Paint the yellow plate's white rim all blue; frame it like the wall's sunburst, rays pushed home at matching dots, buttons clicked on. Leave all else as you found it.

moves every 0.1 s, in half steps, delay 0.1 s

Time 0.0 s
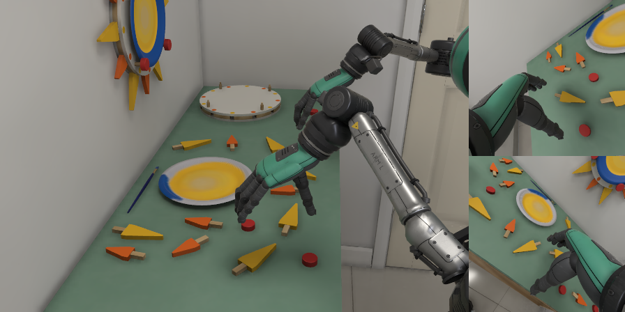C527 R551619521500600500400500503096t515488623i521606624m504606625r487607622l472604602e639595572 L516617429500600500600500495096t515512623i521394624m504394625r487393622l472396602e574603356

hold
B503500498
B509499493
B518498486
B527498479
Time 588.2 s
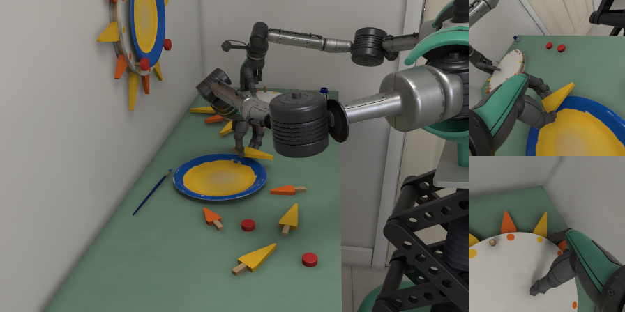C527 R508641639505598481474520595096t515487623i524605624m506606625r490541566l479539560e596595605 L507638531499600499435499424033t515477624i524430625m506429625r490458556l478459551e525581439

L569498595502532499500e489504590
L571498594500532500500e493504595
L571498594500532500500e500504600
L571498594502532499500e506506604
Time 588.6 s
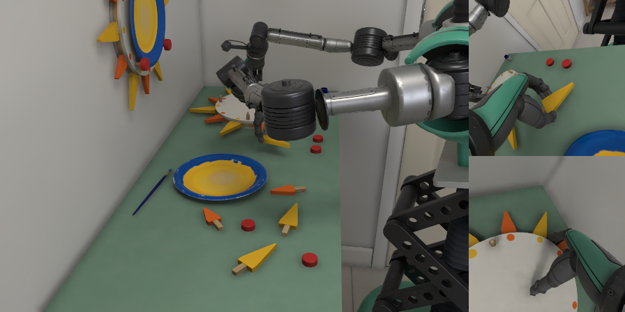C527 R508641639505598481474520595096t515487623i524605624m506606625r490541566l479539560e596595605 L521638550499600499420499440033t515477624i524430625m506429625r490458556l478459551e523582457

L571496594502532499500e515504608
L566502590500530500500e523506607
L556508582500526500500e531506600
L535520563500518500500
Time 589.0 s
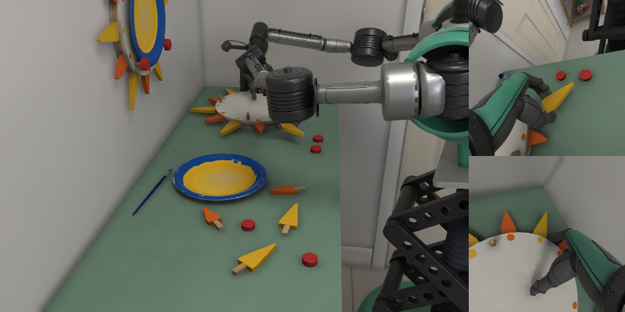C527 R508641639505598481474520595096t515487623i524605624m506606625r490541566l479539560e596595605 L535638569499600499409499459033t515477624i524430625m506429625r490458556l478459551e525583478

L514530542
L499530521503502501500
L497516508
hold
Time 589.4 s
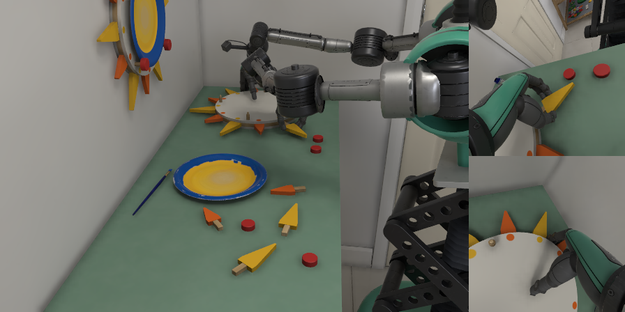C527 R508641639505598481474520594096t515487623i524605624m506606625r490541566l479539560e596595605 L538643577499600500406499465033t515477624i524430625m506429625r490458556l478459551e531586491

hold
hold
L499502512t501486497m500508498r500499499l500499500
L497504521502498499500t501485497i499506499
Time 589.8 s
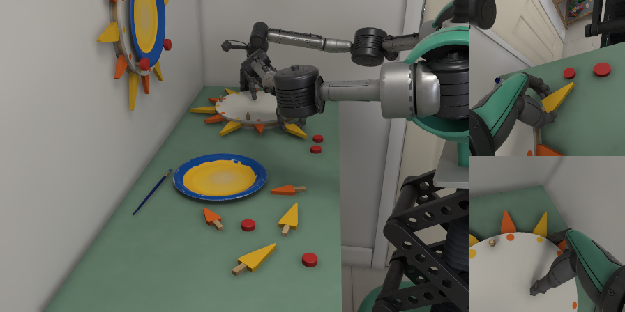C527 R508641639505598481474520595096t515487623i524605624m506606625r490541566l479539560e596595605 L538643577499600500406499465033t515477624i524430625m506429625r490458556l478459551e531586491

L501504520
Lm500509497
L501500502
L498500501
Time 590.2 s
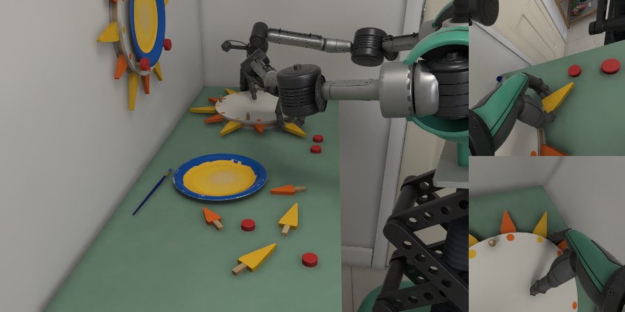C527 R508641639505598481474520594096t515487623i524605624m506606625r490541566l479539560e596595605 L537644580500600501407500464032t515477624i523429625m507429625r490457556l478458551e533587494

L497500504
L496498506
L497498508
L496498506
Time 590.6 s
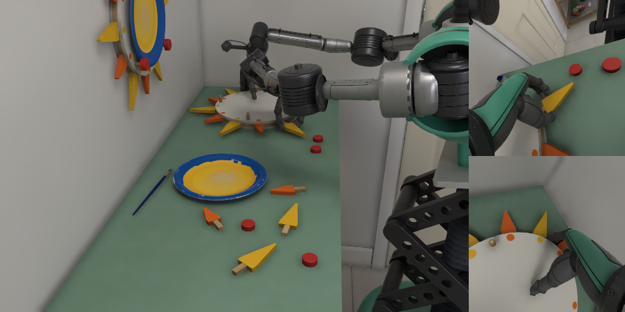C527 R508641639505598481474520594096t515487623i524605624m506606625r490541566l479539560e596595605 L537644581500600501407500464032t515477624i523430625m507429625r490457556l478458551e533587495

hold
L497500504
hold
Ri499500500
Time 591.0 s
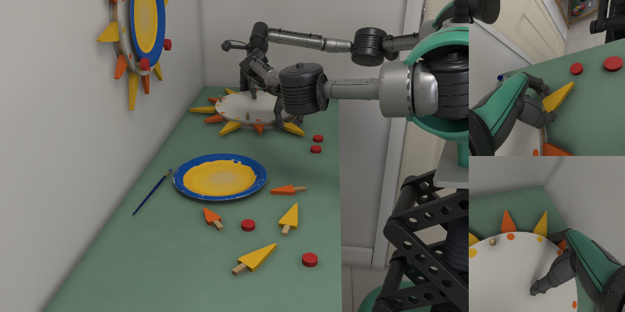C527 R508641639505598481474520595096t515487623i524606624m506606625r490541566l479539560e596595605 L536644581500600501407500464032t516477624i524429625m507429625r490457556l478458551e534587496

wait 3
Lt500481495i499509498m499511496r500500501
Lt502467488i499516495m499518493l501500501
R505500496 L497498504t504455480i498522493m498524490
R505500491i500498501 L494500510t504455479i497522493
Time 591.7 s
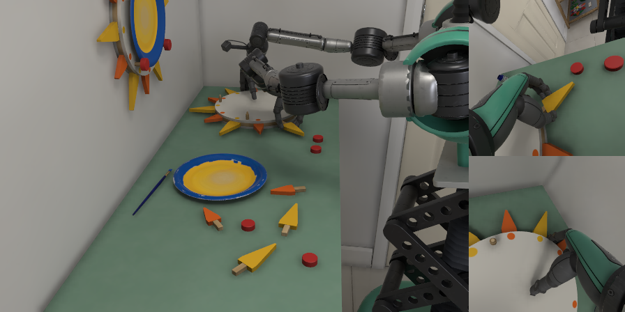C527 R508641639505598481474520595096t515487623i524607624m506606625r490541566l479539560e596595605 L536644582500600501407500464032t516476624i524430625m507430625r490457556l478458551e534587496

R506500490 L491500513i497522493m499524490r500500499l500500499
L489500514
Ri499493503m500496501 Lt501456479i497524492m500524489
Ri499491503m500494501
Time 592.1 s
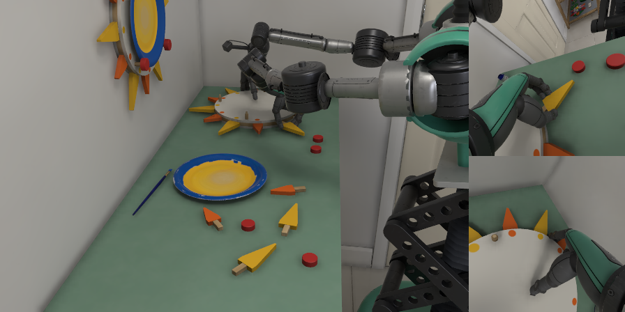C527 R509641638505598481474519595096t515487623i525611622m506611625r490541566l479539560e597596606 L535644583500600500407500464030t519475624i525429625m507430625r490457556l478458551e536587499

Ri498490504m500493501 L498498505
Ri498488504
Ri498488504m500492501 Lt499456479
Ri498487504
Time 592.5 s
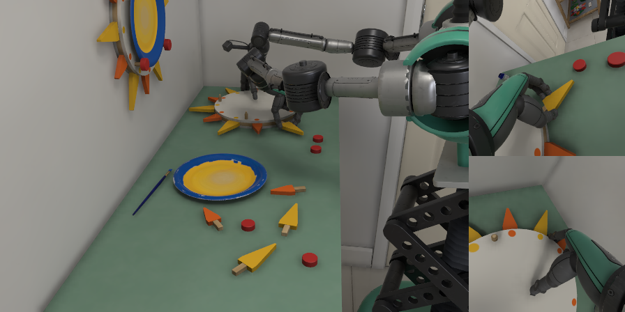C527 R509641638505598481474519595096t515488623i524610622m507610625r490541566l479539560e597596606 L535644584500600500407500464030t519475624i525429625m506431625r490457556l478458551e536587500

Rm500492501
Ri498487504m500491501
Ri498486504 Lt498456479m500523490
Ri498486505m500491502
Ri498485505
Rm499491502
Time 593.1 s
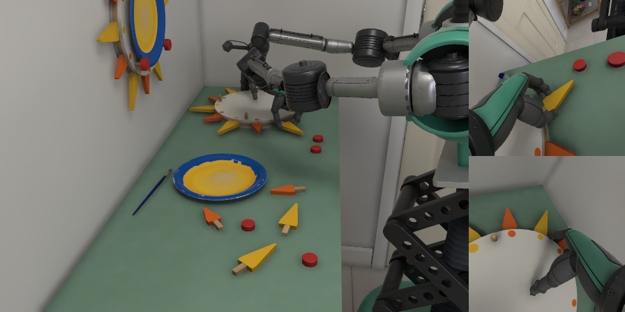C527 R509641638505598481474519595096t515488623i524608623m506608625r490541566l479539560e597596606 L535644584500600500407500464030t519475624i525430625m507430625r490457556l478458551e536587500

Ri498485504 Lt497456479
R501502488i498485504m500491501
Ri498485504m500492501
hold
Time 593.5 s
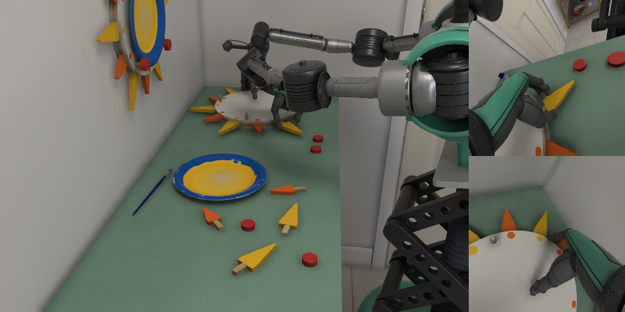C527 R509641639504598482474519595096t515488623i524606624m506605626r490541566l479539560e597596606 L535644584500600500407500464030t518475624i525430625m508430625r490457556l478458551e536587500

Rm500494501
Rm501495500
Rm501496500
Ri498489503m501497500 Lt498455478m497524489
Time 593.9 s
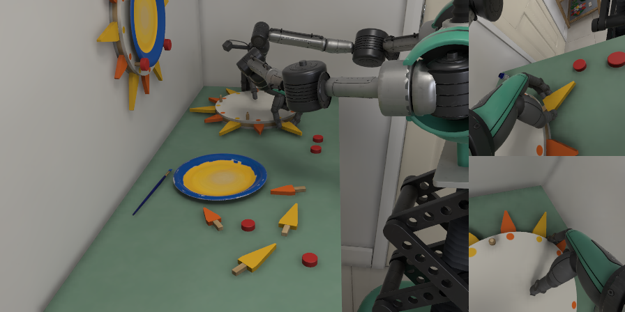C527 R509641639504598482474519595096t515488623i524604625m506603626r490541566l479539560e597596606 L535644584500600500407500464030t517475624i525430625m508430625r490457556l478458551e536587500

L497500508t498454477m497525489
Ri498490503m500498500 L495500512
R501502488m500499500 L492500515
Ri498491502m500499500 L490500516
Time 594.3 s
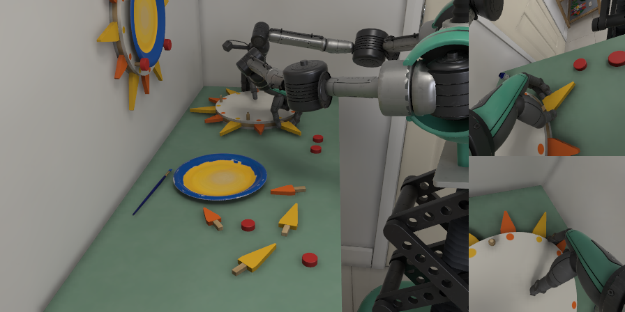C527 R509641638504598482474519595096t515487623i523603625m506603626r490541566l479539560e597596606 L534644584500600501407500464030t516475624i524430625m506430625r490457556l478458551e537587501

R502502490m501499500 L490500516
R502502490i499490503m501499500 L490500516
L490500516
L490500516
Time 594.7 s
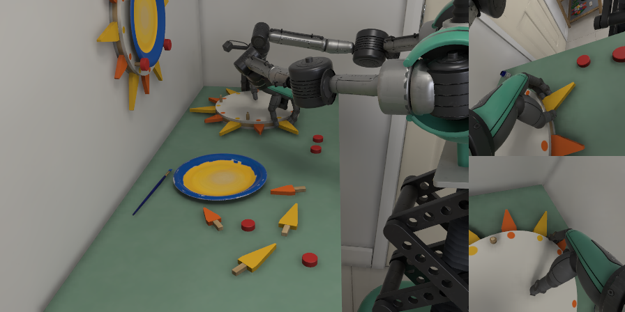C527 R509641638505598481474519595096t515487623i523606624m506606625r490541566l479539560e597596606 L532644586500600501407500464030t515475624i524430625m506430625r490457556l478458551e541586506

L488500517t506454476i496525491
Ri498486504 L488500517e567490565
Ri497485504m500495501 Le563490556
Ri497483505 Le537492531
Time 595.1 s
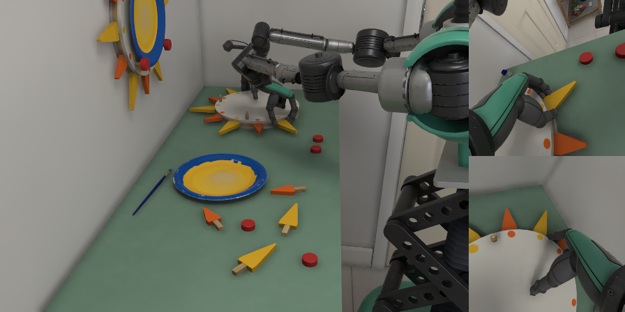C527 R509641638504598482474519595096t515487623i525610623m507610624r490541566l479539560e597596606 L531644589500600501406500465030t520474624i525429625m507429626r490457556l478458551e548585513

Ri497481506m499492502
R501502488499500498500m499491502
R501502488i497479506m499490502
R501502493i497478506m499490502 L500500504502498499500t500472490i498515496m499515494e493502495
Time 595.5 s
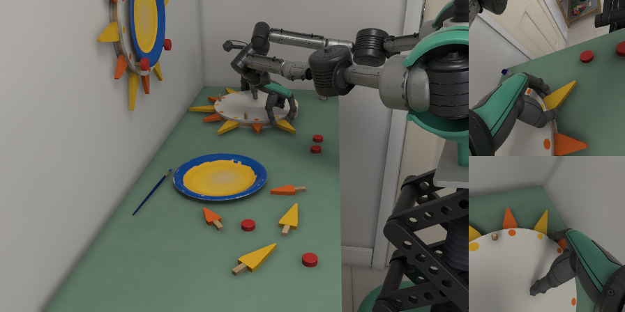C527 R509641638504598482474519595096t515487623i524611622m507610625r490541566l479539560e597596606 L531644589500600500406500465030t520474624i524429625m506430626r490457556l478458551e553584517

R499500503i497478506m499489502 L500500500t500497500i500501500m500502500e466510472
R497492508498500501500i497478506 L503498496500500500500t500501500i500499500m500499500e455514458
R499478507i497480505 L504496494t500501500i500498500m500498500e464510462
R503458505500498500500t500510502i499497501m500501500 L505492493t500501500i500498500m500498500e474504475
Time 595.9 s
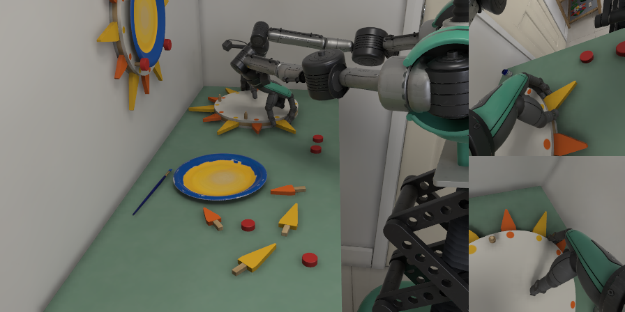C527 R509640640505598482474519595096t515487623i524603625m506603626r490541566l479539560e596595606 L531644589500600500406500465033t520477625i524428626m507429626r490457556l478458551e548585513

R504432505500496500500t500516502i501505499m501505499 L505482493t500501500i500498500m500498500e479498475
R509434505503488501500t500516501i502510497m501506499 L506470490502498499500t498509500i500493500m500493500r500501502l500501501e472496469
R509460505504476503500t500511500 L504462489500496500500t496511500i499490500m500490500r500502506l501502505e469492464
R510486506504464500500t500509500 L503458492500488500500t496509500i499493500m500493500r500501505l500501504e464490458
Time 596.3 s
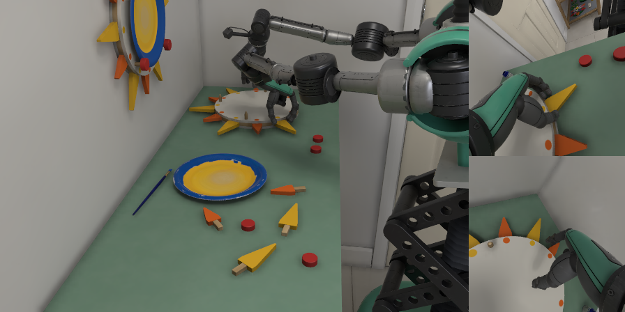C527 R509630641505598482471518594087t515501625i523601626m506605626r490541566l479539560e597591608 L532641587500600501406500465039t520479624i524425626m507425626r490457556l478458551e543585508

R510498506504460500500t500512500 L503462496500474500500t497504500i500498500r500501503l501502504
R510496506505460502500t500512500 L502466499500464500500t498501500m500501499r500500502l501502503
R512498505504460503500t500513500 L503472501500460500500r500500502l501501503
R512498505504460505500t500505499i500496501m500496500l500500499 L504476505500458500500t499493500i500504500m500506500r500501505l500500503
